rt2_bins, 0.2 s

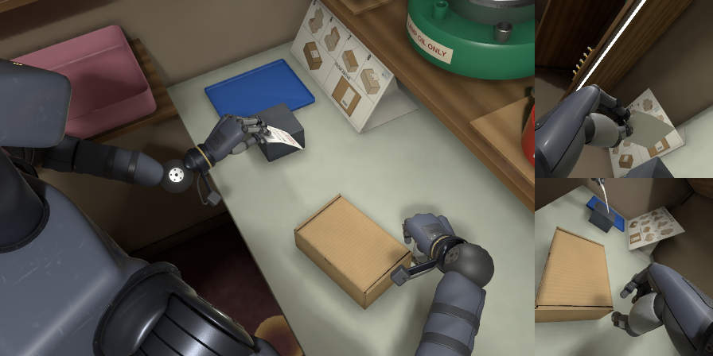R 540 -277 141, 13 16 -98, 63 75 21, 14, tips 15 26 124, 15 67 125, 7 43 74, -10 40 66, -22 39 60. L 594 135 192, 85 -20 -49, -45 22 -86, 0, tips 16 -42 124, 24 -53 125, 7 -51 125, -10 -43 56, -22 -42 51. Base. Camera -7 -452 1064, 45 44 -78, 61 -79 -10

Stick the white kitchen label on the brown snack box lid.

0 128 128 128 128 128 128 216 128 128 128 128 128 128 128 128 128 128 128 128 128 128 128 117 94 128 128 129 135 255 128 128 128 128 128 128 128 128 128 128 128 128 128 128 128 128 128 128
